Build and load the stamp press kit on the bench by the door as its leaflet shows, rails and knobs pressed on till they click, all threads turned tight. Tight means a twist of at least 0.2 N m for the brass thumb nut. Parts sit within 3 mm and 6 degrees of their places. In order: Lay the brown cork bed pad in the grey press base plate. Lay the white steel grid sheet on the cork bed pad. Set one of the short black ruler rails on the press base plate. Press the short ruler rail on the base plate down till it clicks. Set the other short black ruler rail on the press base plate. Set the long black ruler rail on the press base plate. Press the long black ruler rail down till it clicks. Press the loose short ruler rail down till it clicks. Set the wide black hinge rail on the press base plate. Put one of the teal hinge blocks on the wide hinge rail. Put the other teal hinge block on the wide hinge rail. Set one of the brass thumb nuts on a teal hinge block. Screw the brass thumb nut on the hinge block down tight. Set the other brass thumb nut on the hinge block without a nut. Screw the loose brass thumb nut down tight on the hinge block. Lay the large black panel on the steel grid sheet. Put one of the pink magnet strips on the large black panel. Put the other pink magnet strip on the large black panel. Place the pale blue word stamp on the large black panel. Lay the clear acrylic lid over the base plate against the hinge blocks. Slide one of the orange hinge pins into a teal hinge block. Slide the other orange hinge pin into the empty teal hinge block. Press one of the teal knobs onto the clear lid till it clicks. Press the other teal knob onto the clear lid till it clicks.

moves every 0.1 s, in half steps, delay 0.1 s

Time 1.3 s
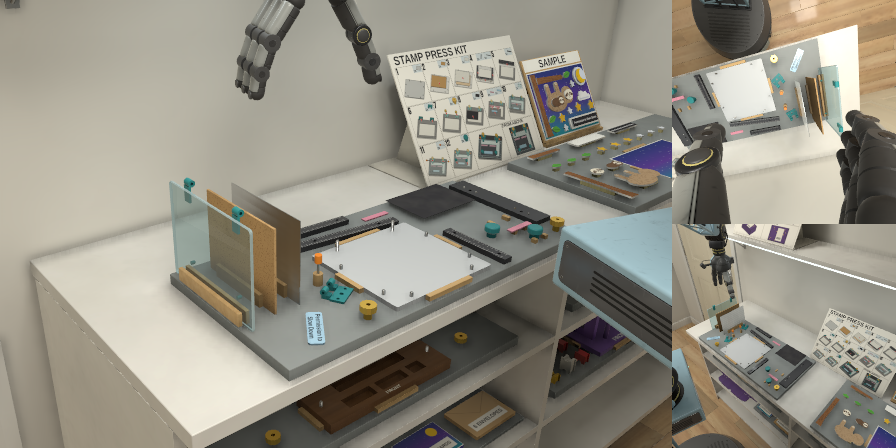C524 R495554498499600501409500459152t500408676i530590678m500590678r470590678e600444471

hold
B495500500
B483500500
B467500500
B453500501
B444500501
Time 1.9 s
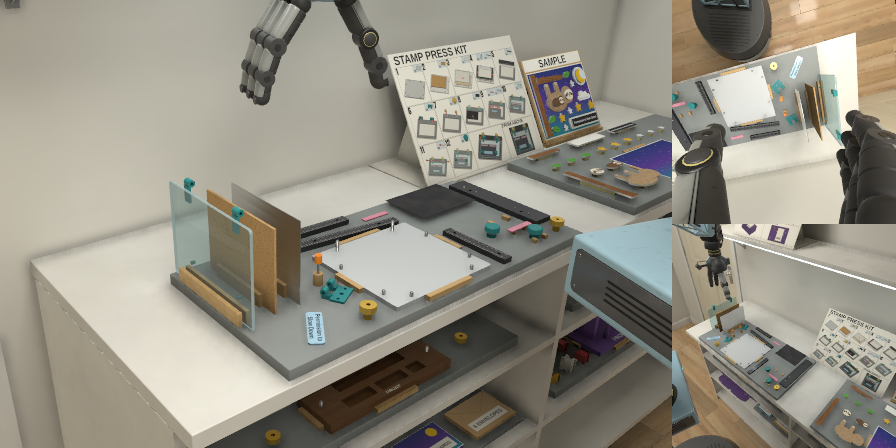C524 R498554490500600500409500459152t500408676i530590678m500590678r470590678e603445465

B440500501
B443500500
B452500500
B465500500
B482500500
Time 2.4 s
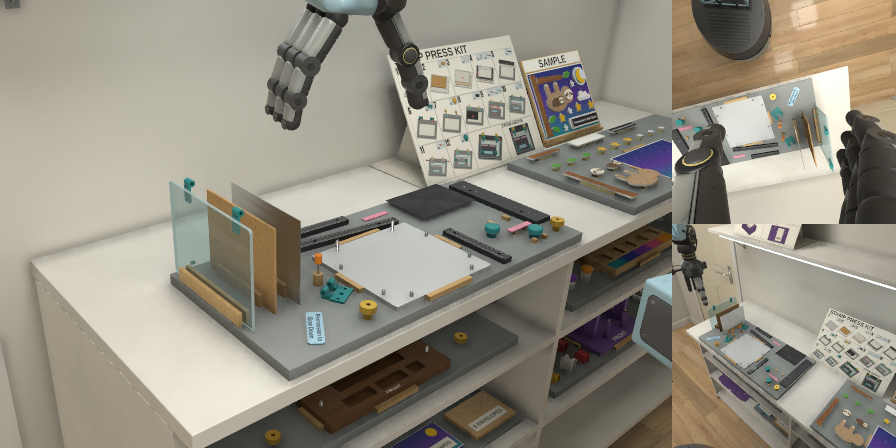C524 R510554465499600501409500459152t500408676i530590678m500590678r470590678e614444440

hold
hold
hold
hold
hold
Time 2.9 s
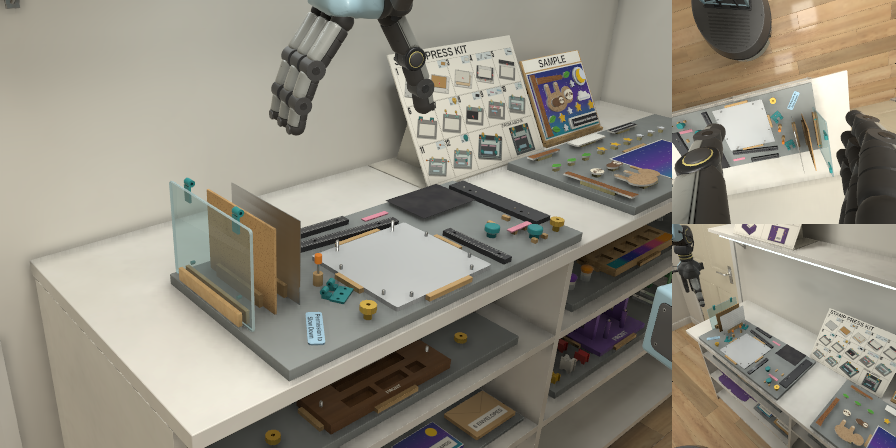C524 R511554463499600501409500459152t500408676i530590678m500590678r470590678e616444436

hold
R495500505500498500500t500502500i500498500m500498500r500498500
R485502510500496502500t500506500i500494500m500494500r500494500
R470504520498494502500t500509500i500491500m500491500r500491500
R457506528497492504500t500511500i500490500m500490500r500490500
